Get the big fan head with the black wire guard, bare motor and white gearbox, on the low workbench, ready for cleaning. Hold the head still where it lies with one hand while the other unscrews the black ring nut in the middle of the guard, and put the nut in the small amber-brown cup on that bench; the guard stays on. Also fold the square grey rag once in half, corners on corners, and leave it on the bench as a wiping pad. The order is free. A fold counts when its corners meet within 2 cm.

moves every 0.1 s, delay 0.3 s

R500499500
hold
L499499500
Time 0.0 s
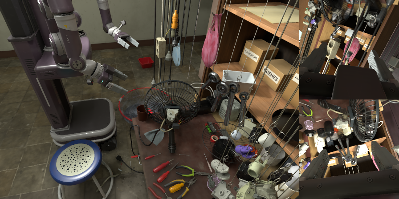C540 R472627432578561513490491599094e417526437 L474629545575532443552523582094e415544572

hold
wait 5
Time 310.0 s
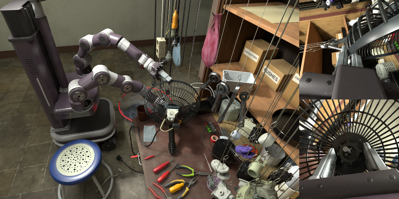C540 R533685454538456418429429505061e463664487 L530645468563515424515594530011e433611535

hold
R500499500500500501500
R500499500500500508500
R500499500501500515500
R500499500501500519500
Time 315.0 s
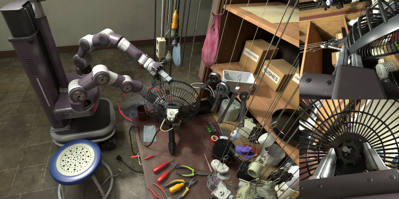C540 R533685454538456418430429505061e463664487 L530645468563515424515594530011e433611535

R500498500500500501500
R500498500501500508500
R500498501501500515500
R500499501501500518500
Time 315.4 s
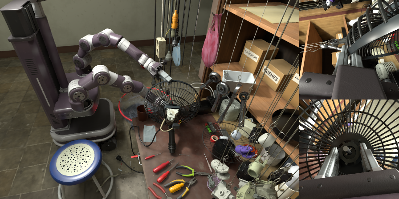C540 R533685454538456418430429506047e463664487 L530645468563515424515594530011e433611535

R500499501501500518500
R500499501501500519500
R500499501501500519500
R500499502501500519500
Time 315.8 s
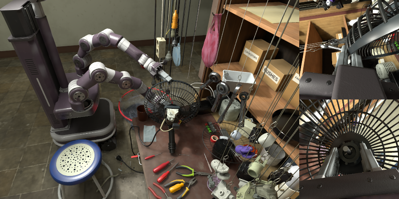C540 R534685454547468418449414504047e461655487 L530645468563514424515594530011e433611535

R500499502501500519500
R500499501502500520500
R500499500502500520500
R500499500502500519500
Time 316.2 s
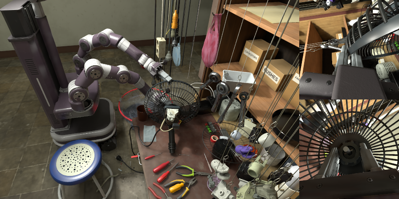C540 R534685455554484417475403503047e458645487 L530645468563514424515594530011e433611535

R500499501501501518500
R500499501501501519500
R500500501502500519500
R499499500502500519500
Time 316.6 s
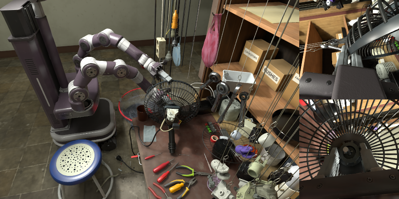C540 R534685455556501417503400500047e456636487 L530645468563514424515594530011e433611535

R499499500501500518500
R500499501501500511500
hold
R500499500
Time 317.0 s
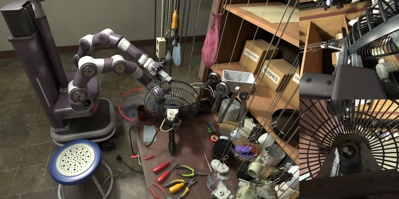C540 R534686455553518417531405498047e455629486 L530645468563514424515594530011e433611535

hold
R500499501500499500500
R500499506500498500500
R500499512501495500500
R500499516503491500500
R501498518505487501500
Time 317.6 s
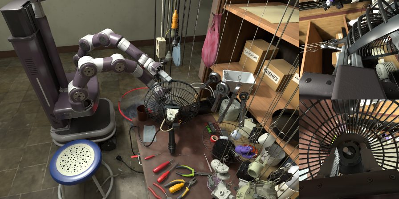C540 R534686455553521418534406498047e455628486 L530645468563514424515594530011e433611535

R501499518506485501500
R500499518507484502500
R498498517507483502500
R495497517507484503500
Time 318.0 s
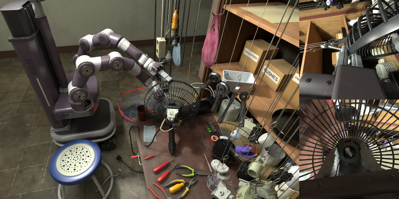C540 R534685462564525427535406498047e450623486 L530645468563514424515594530011e433611535

R490497515505489503500
R485496512503494502500
R482495509502497501500
R482495507
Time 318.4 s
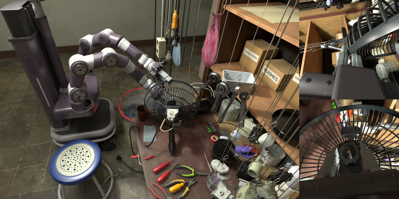C540 R533685469578534447539408498047e442616483 L530645468563514424515594530011e433611535

R488497504
hold
R499499500
hold
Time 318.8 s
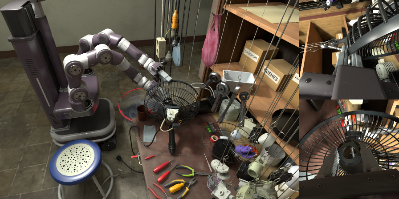C540 R526684473579536451540408498047e437612483 L530645468563514424515594530011e433611535

R497499503499500501500 L500500500501500501505
R485502513497498504500 L499499500501500500500
R471504523495496507500 L499496500500500499514
R464505525493494509500
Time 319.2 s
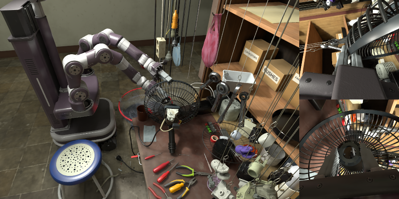C540 R525684474579536450541409498047e437612483 L530646468563515424514594531016e434611535

R465506523491493511500 L499497501499500500510
R470506517490492512500
R476504510489491513500 L499499500
R480504505489491514500
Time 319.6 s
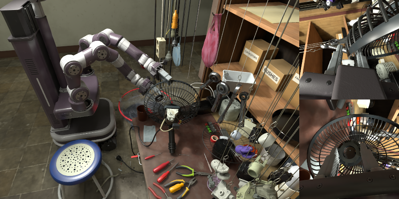C540 R512686483578541453551415510047e431609487 L530645468563514424515594530040e433611535

R482504503489491514500 L498499501
R484503501489491514500 L492497506
R486503499489491514500 L485496511
R486503498490492514500 L478495515
